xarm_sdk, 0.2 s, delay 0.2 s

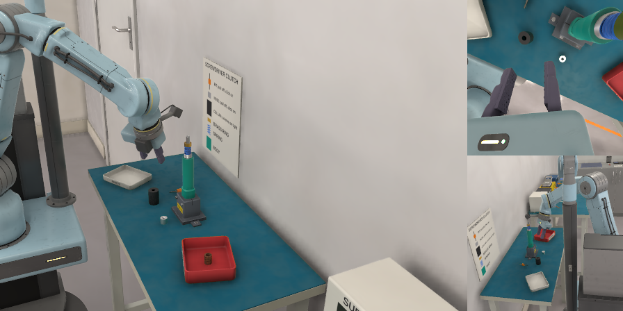R 272 399 167, -24 31 -92, 80 60 -1, 42. Base. Camera 1323 72 669, -81 42 -41, 44 90 3
arm.set_servo_cartesian([271.7, 399.2, 166.7, -179.6, -22.8, 126.7])
arm.set_gripper_position(494)
base.move(0.0, 0.0, 0.0)

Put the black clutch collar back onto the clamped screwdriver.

arm.set_servo_cartesian([238.2, 401.7, 137.7, -179.6, -13.1, 162.6])
base.move(-0.2, 0.0, 0.0)
